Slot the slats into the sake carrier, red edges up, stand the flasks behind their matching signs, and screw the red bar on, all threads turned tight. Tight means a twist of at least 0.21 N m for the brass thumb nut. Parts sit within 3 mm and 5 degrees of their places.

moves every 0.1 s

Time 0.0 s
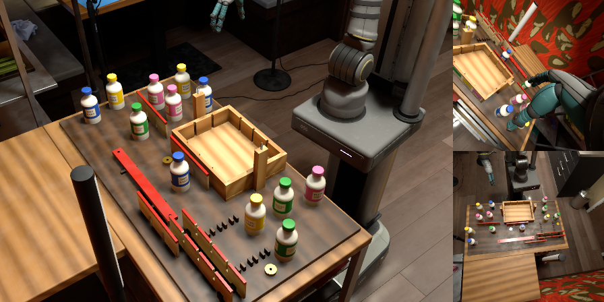C543 R501665555500600500428500430081t513490603i520589604m505590605e594627560

R499500499
hold
Ri501500500
Rm501500500
Ri502500500m502500500
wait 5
B502505497
B506516491
B511531482
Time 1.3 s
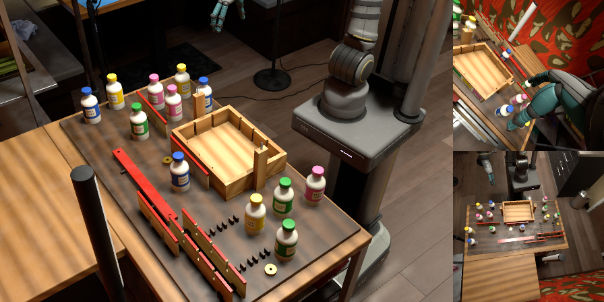C543 R502665555500600500428500431081t513490603i520589604m505590605e595627557

R501499496 B516545474
B520553469
B521555468
B520551471
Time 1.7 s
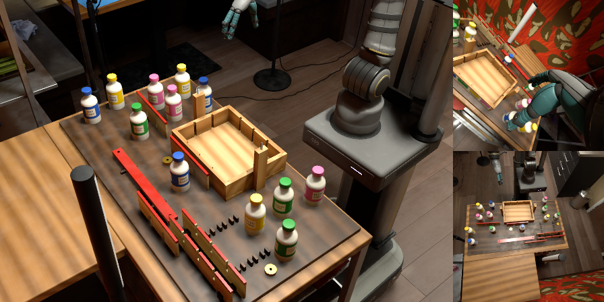C543 R510665543500600500423500436081t513490603i520589604m505590605e604627538

B515541476
B510527484
hold
hold
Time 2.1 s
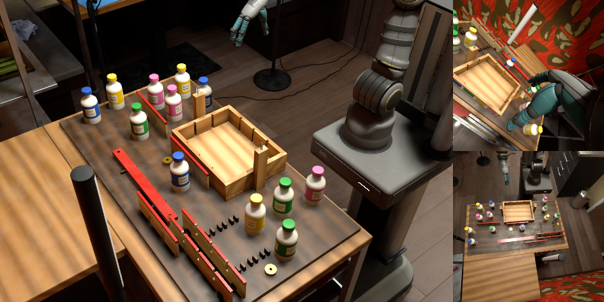C543 R516665534500600500419500441081t513490603i520589604m505590605e608627526

hold
hold
hold
hold
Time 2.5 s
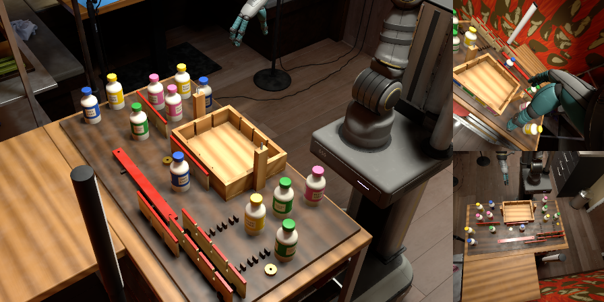C543 R516665534500600500419500441081t513490603i520589604m505590605e608627527

hold
R497504489t500503501i500494501m500496500
R494510477t500509501i500488501m500491500
R489518459t500511501i500486501m500488500
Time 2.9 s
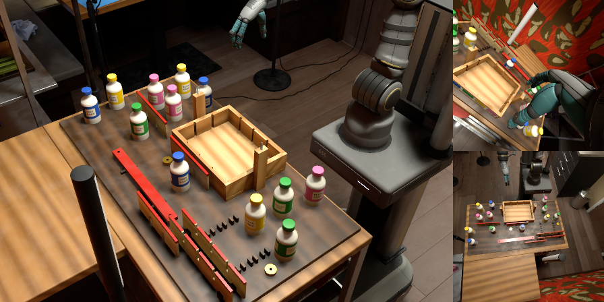C543 R515666531500600500419500441073t513495605i520580606m505583605e608627527

R485524445t500512500i500489500m500488500
R483528434t500511500i500489500m500488500
R482530429t500511500i500490500m500488500
R482531427t500513500i500489500m500488500
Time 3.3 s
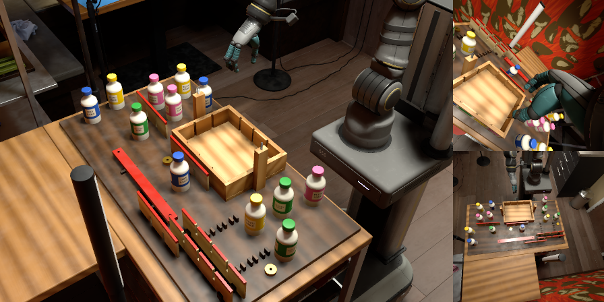C543 R510674512500600500419500441046t513509605i520566606m505568605e607626525

R482531427t500511500i500488500m500488500
R482531427t500510500i500494500m500488500
R482532427t500510500i500494500m500495500
R482532427t500504500i500496500m500495500
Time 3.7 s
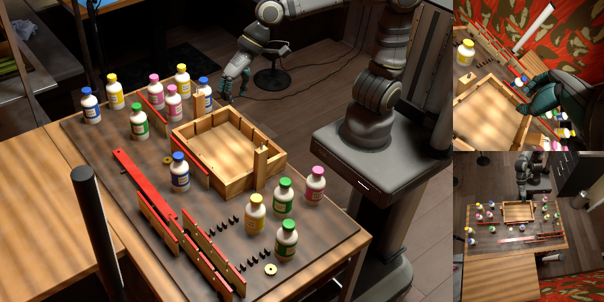C543 R505683493500600500419500441024t513520605i520557606m505557605e601625519

R482532427t500504500
R482532427t501507498i500495499m500495499
R482531427t500502500i500499500m500499500
R482532427
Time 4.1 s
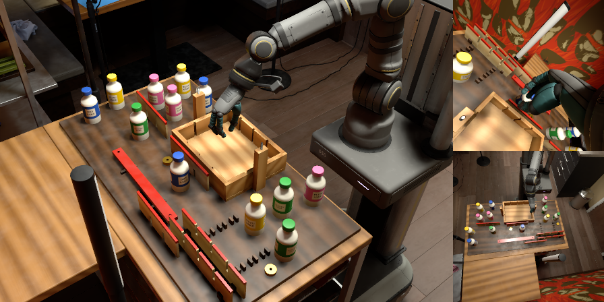C543 R499693468500600500419501441015t513526604i520553605m505553605e592625509

R482531427
R481532427i500501500
R481531427
R481531427
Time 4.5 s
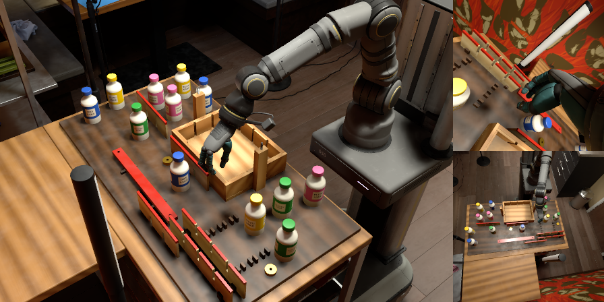C543 R494703446500600501419501441017t513524605i520554606m505554605e582628495

R482531427
R482532427
R482531427
R482531429
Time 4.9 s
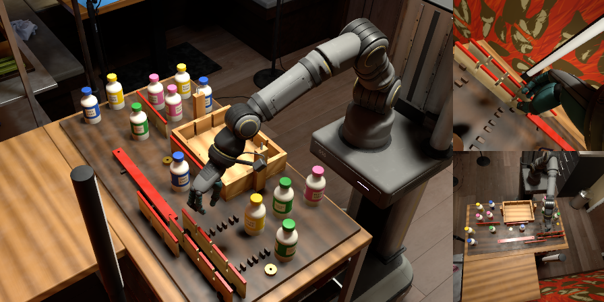C543 R489713424501600500419501441017t513524605i520554606m505554605e573638480

R483529433
R486526446
R490522461
R494514478
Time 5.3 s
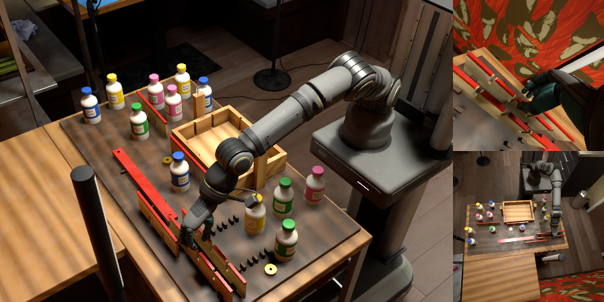C543 R485721408500600500419501441017t513524605i520554606m505554605e567651468

hold
R498502497
hold
hold
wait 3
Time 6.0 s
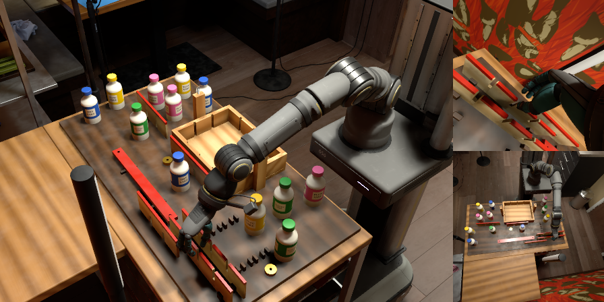C543 R484722406500600500419500441017t513524605i520554606m505554605e566653467

R499499501
hold
hold
R499499501
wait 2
R500508501
R501516501t500504500i500496500m500497500
R503523502t500506500i500494500m500495500
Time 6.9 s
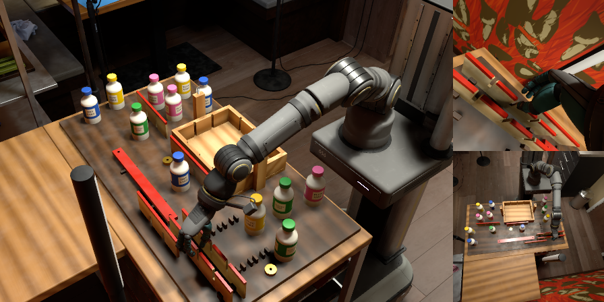C543 R484723407500600500419500441016t513525605i520553606m505553606e566654467

R503523502t500506500i500494500m500494500
R503517502t500506500i500494500m500494500
Rt500506500i500494500m500494500
R500504501t500506500i500494500m500494500
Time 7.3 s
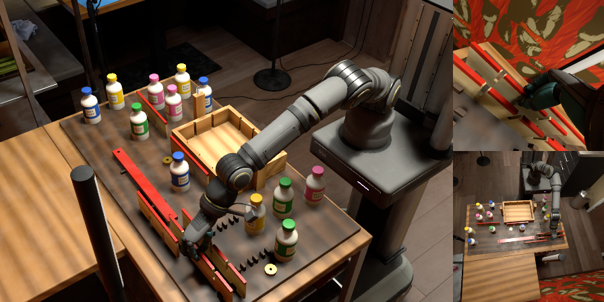C543 R485729407500600500419500441003t513531605i520547606m505547606e565655466

Rt500504499i499497499m500498499
Rt500507497i499497498m500498498
Ri499498498
Ri500499498
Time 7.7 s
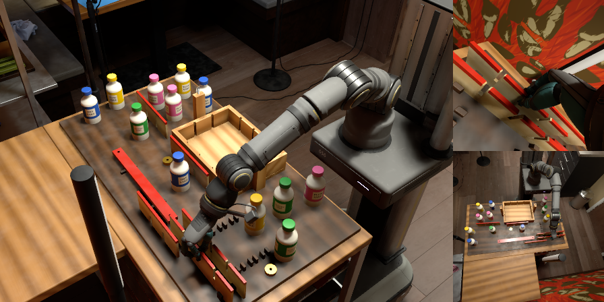C543 R485729407500600500419500441001t513531605i520544606m505545605e565655466

Rm500499499
hold
hold
hold
R500491500
